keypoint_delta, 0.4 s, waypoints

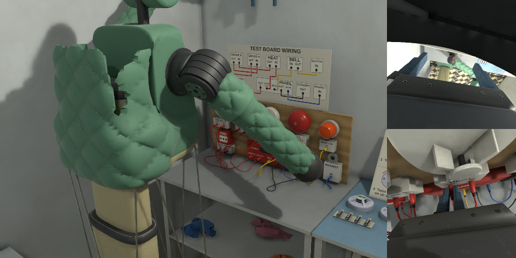R 304 737 1904, 39 81 44, 75 0 -66, 11. L 332 109 2018, 0 100 0, 76 0 -65, 110. Camera 921, -2 34 94, 100 6 0

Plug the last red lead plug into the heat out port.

R500499499486501509509501489 L499499499501501500501501500
